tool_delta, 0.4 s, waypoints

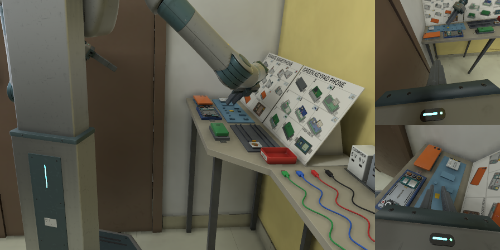R 230 417 1576, -30 70 64, 91 1 42, 24. L -336 281 1585, 80 57 18, 22 0 -98, 0. Base. Camera 470, 1 33 94, 100 -4 0

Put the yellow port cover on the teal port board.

R489502511499500500500 L500500500 B500500500
